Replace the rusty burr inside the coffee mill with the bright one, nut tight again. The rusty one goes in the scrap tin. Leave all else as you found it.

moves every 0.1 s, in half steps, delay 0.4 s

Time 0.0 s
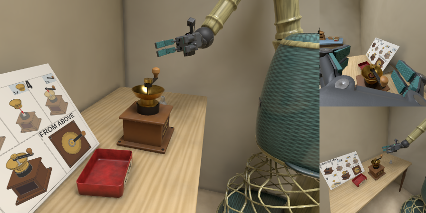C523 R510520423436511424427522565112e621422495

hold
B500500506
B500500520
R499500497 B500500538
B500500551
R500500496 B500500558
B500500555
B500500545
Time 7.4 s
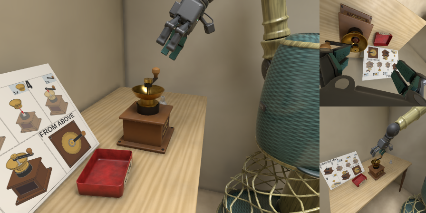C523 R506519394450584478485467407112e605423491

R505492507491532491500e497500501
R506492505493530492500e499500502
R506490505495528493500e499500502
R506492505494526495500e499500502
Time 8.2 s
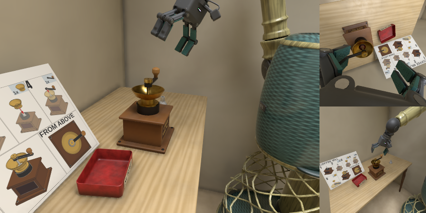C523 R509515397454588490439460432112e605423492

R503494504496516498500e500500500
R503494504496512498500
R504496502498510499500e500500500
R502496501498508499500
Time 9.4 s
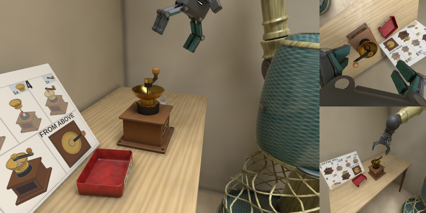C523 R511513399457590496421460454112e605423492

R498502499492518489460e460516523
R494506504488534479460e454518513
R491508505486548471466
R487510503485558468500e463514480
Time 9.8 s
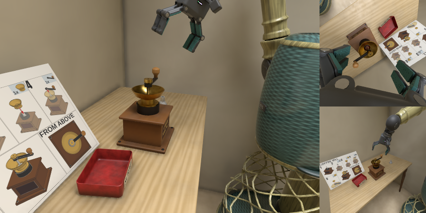C523 R511513399456590496421460454112e605423492

R482514505488564465500e457516474
R465526512491564464500e455520460
R447540516495560469500e449524450
R440552517498544477500
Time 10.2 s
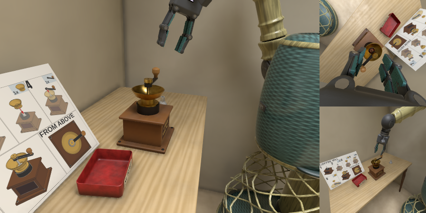C523 R510514400469595497408469478049e597426494

R440562517500526487500
R457562514501512494500
R481548506
R496526500
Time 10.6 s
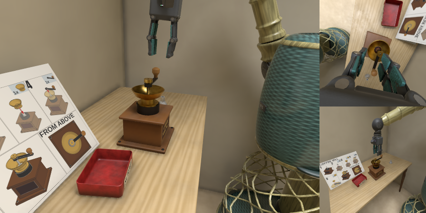C523 R501520402495600500404496529042e587430486

R500510500499500502500
hold
hold
hold
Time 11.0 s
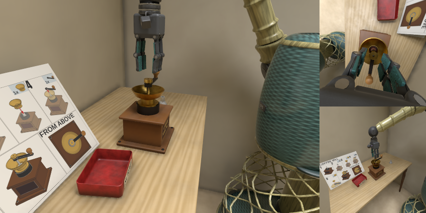C523 R493532404500600500407500537042e578436482

hold
R499512502e492504503
R498522504e489508504
R498528504e489508499
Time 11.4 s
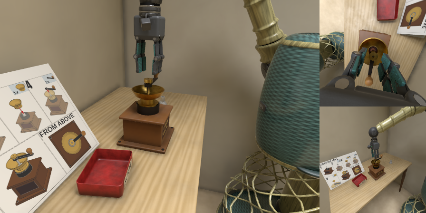C523 R493533405500600500407500537042e577436482

R499528502e491506496
R500526500e491504496
R500520500e493504496
R500512500e495504497
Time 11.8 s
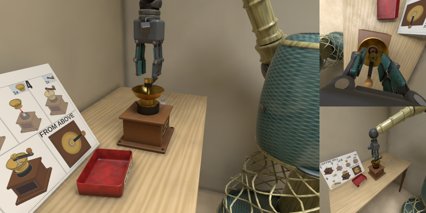C523 R493535405500600500407500537042e576437482

Re498502499
hold
hold
hold
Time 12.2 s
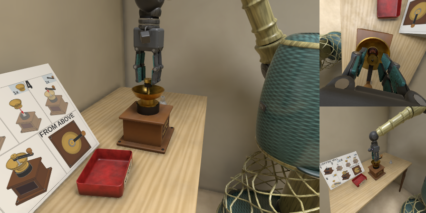C523 R493541405500600500407500537042e575438481

R500500500500500500475
hold
hold
hold
hold
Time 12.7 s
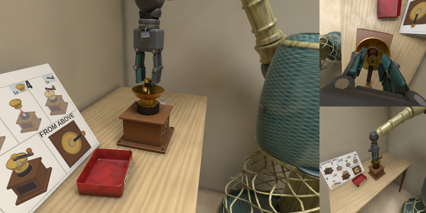C523 R493541405500600500407500537041e574438481

hold
R500498500502486501500
R500498500502466501500e482512522
R500498500500432500500
R500498500500404500500e455534560
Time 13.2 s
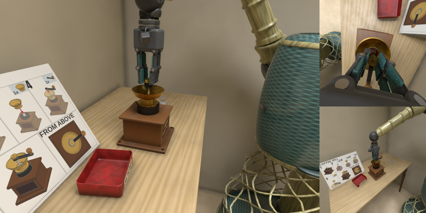C523 R493541405500600500407500537025e574438481

R502498501500392500500
R502498501498390499500e448544564
R502498501498390499500e447550561
R502498501499390497500
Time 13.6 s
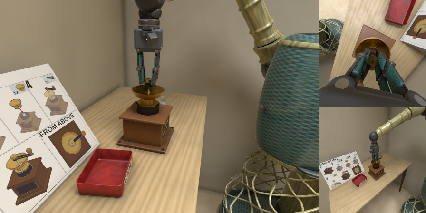C523 R493541405500600501401500510025e571440486

R502498501501390498500e454552548
R504498502500388500500
R504498502499390497500e458554540
R504498502501390498500e457558537
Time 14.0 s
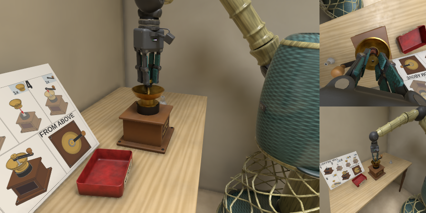C523 R493541405499600501425500434025e560449499

R504498502501390498500
R503498504501390498500e466552528
R503498504501388498500
R503498504501390498500e470552521
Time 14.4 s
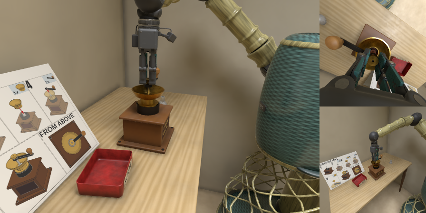C523 R493541405500600500509500400025e551460508

R503498504500390500500
R502498505500388500500e471550517
R502498505501390498500
R502498505501390498500e475546510
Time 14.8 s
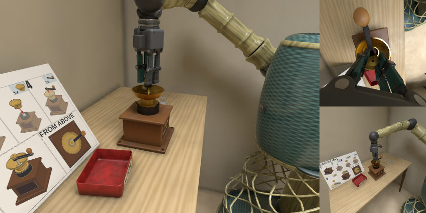C523 R493541404500600500579501439025e543471513

R502498505500392500500e476548508
R502498505500392500500
R502498505502396501500e482538505
R500498504502396501500
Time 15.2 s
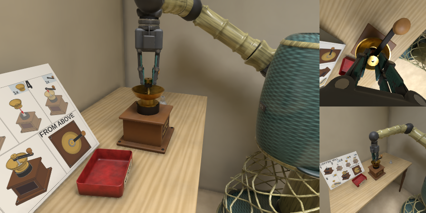C523 R493541404500600500600500507025e537482517

R500498504500394500500e483538503
R500498504500394500500e483542503
R500498504500396500500e484538501
R500498504500396500500e487534500
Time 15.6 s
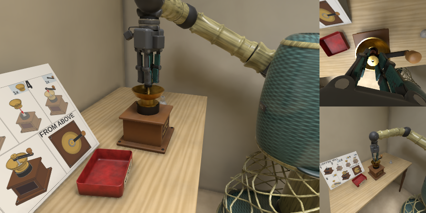C523 R493541404500600500556500583025e533491518

R500498504500422500500
R500498504500464500500
hold
hold
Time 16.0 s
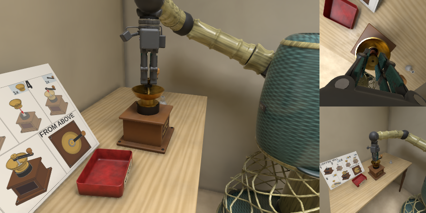C523 R493541405500600500480500598025e529500518

R500500500500500500500
hold
hold
hold
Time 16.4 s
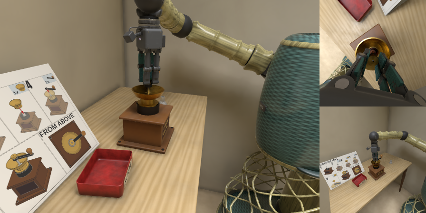C523 R493541405500600500456500590025e528503518

R500500500500500500500
hold
hold
hold
R499500502500518500511
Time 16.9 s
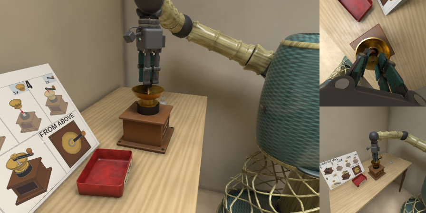C523 R493541405500600500455500589025e528503518

R501498503500538500500e506484501
R501498503500568500500e509478500
R501500498500592500500e512470499
R501500498500602500500e514464498
R501498498500604500500e515462496
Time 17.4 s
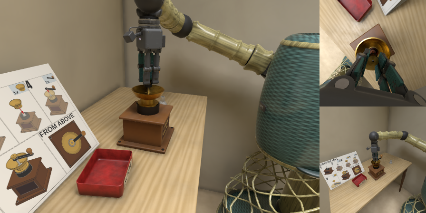C523 R493541405500600500459500591029e528502518

R502498501500606500500e517462497
R500500500500606500500e518462495
R500500500500604500500e519460494
R501498498500606500500e519460494
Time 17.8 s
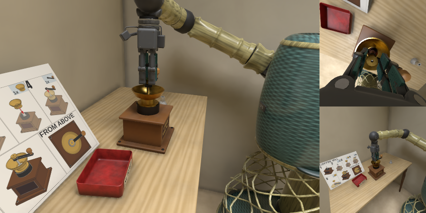C523 R493541405500600500510500599036e531496518

R501498498500606500500
R500500500500610500500e523454489
R500498500500610500500e525456490
R501500498500610500500e526456488
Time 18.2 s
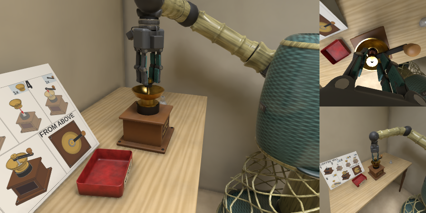C523 R493541405500600500584500554036e535488518

R501498498500610500500
R503498499500608500500e531450482
R502498501500610500500e531454482
R499500502500610500500
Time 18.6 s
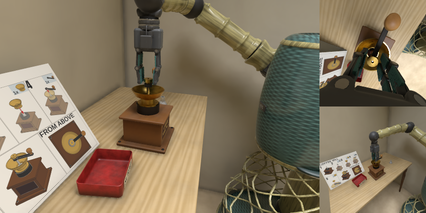C523 R493541405500600500599500486036e540478516

R498500499500610500500e536448473
R501498498500612500500e535450470
R500498500500610500500
R500500500500610500500e542450460
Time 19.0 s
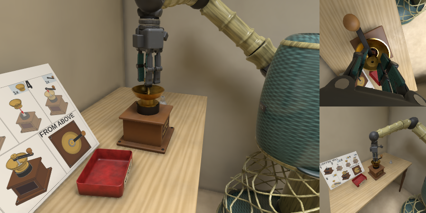C523 R493541405500600500548500412036e546467512

R501498498500610500500e543454459
R501500498500610500500e545454453
R500498500500610500500e548454448
R503498499500608500500e548456443
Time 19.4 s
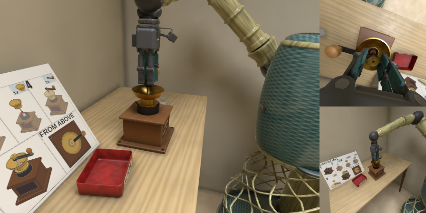C523 R493541405500600500467500406036e554456504

R500500500502610501500e550458440
R500500500502610501500
R501500498500580500500
R501498498499536502500e516490481
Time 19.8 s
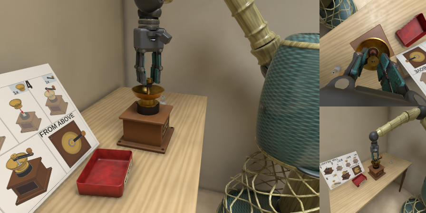C523 R493541405500600500408500461036e564446494

hold
R498500504500500500500
R501500498500500500481
R501500498500490500500
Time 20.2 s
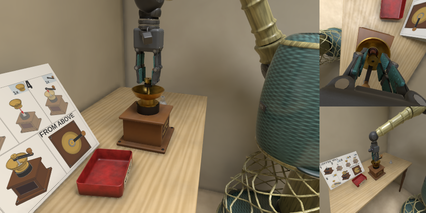C523 R493541405500600500406500534036e574438481

R501500503500474500500
R501500503501446498500
R501500503501412498500e456532557
R501500503500394500500e447542570
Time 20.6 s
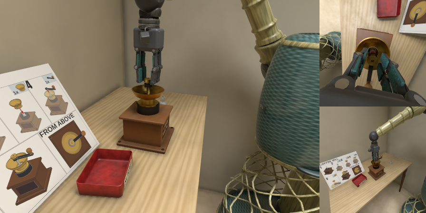C523 R493541405500600500407500538033e574438481

R501500503498388499500
R501500503499388497500e447550563
R501500503501388498500
R501500503500388500500e450554551
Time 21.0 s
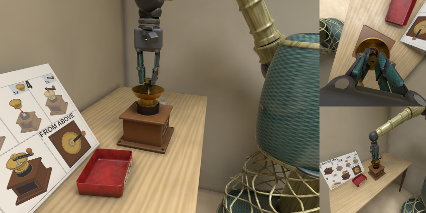C523 R493541405500600501400500499025e569441488

R501500503500388500500
R501500503501388498500e455556542
R503500504501388498500
R503500504501388498500e459556533
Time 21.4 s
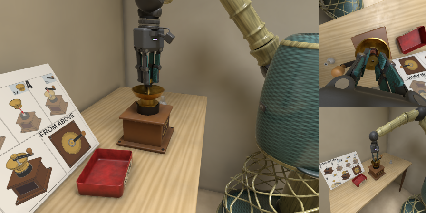C523 R493541405500600500433500426025e559451500

R503500504500388500490
R503500504500388500500e465554525
R503500504501388498500
R503500504501388498500e469554518
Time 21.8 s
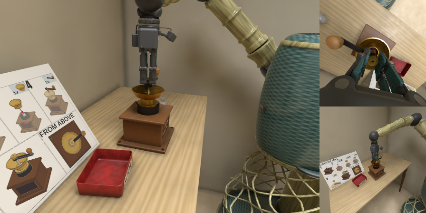C523 R493541405500600500510500400025e550462509

R503500504500388500500
R503500504500388500500e471552514
R501500503500388500500
R501500503500390500500e475548510
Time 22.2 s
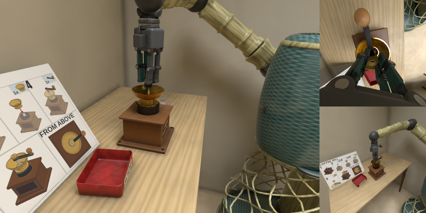C523 R493541405500600500574500432025e543473514

R501500503500392500500
R500500504500392500500e479544507
R500500504500392500500e479548507
R500500504500394500500
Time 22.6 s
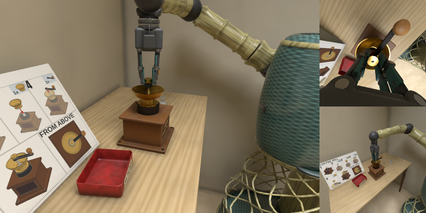C523 R493541405500600500598500519025e537483517

R501500503500394500500e485538504
R501500503500394500500e483540503
R501500503500392500500e485540504
R501500503500408500500
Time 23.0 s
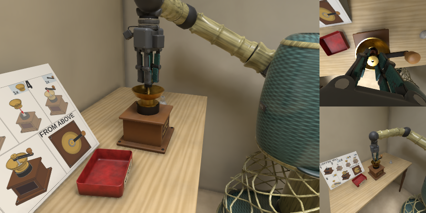C523 R493541405500600500554500584025e532493518

R500500504500446500500
hold
hold
R500500500
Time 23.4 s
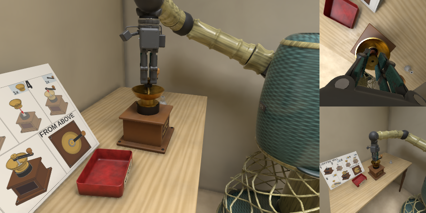C523 R493541405500600500488500599025e529501518

hold
hold
hold
hold
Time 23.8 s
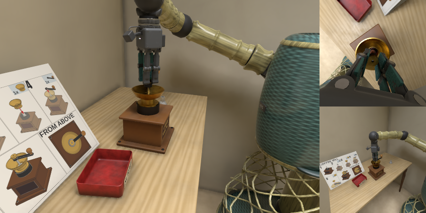C523 R493541405500600500456500590025e528502518

R501500503500514500511
R500500504500534500500
R501498503500566500500e509482504
R502498501500592500500
R500500500500602500500e513466500
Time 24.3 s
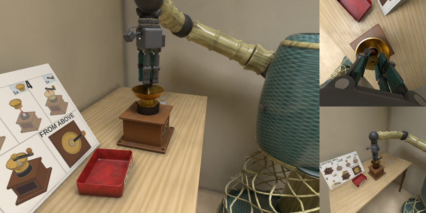C523 R493541405500600500456500590025e528502518

R500498500500604500500e514466498
R500500500500606500500e515464496
R501500498500606500500e517462497
R501498498500606500500
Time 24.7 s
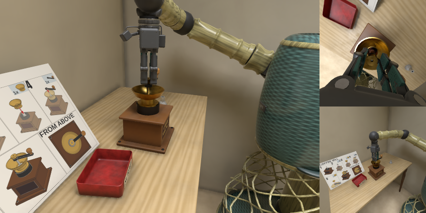C523 R493541405500600500500500600036e530498518

R500498500500606500500e521458495
R500498500500606500500e521462495
R500500500500610500500e522458491
R503500499500610500500
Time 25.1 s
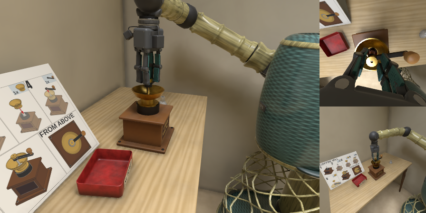C523 R493541405500600500571500570036e533490518

R503498499500610500500e527452486
R500498500500610500500
R498500499500610500500e529454481
R501498498500610500500
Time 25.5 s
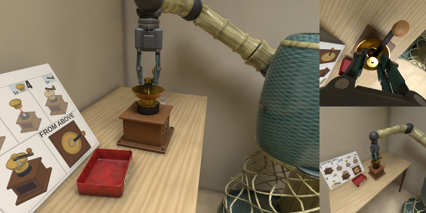C523 R493541405500600500600500497036e538480516

R500498500500610500500e532452476
R500498500500610500500
R500500500500612500500e536452469
R502498501500612500500
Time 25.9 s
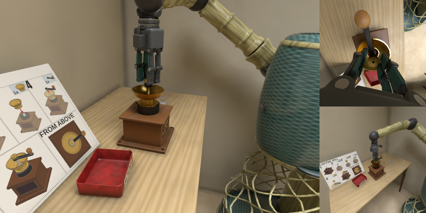C523 R493541405500600500573500431036e545470513

R502500501500610500500e539452461
R501498498500610500500
R501500498500610500500e545454451
R500498500500610500500
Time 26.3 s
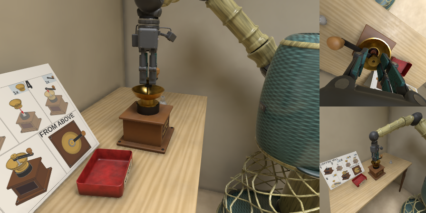C523 R493541405500600500487500401036e552459507

R500500500500610500500e545458444
R500498500500612500500
R501500498500610500500e551462434
R501498498500580500500
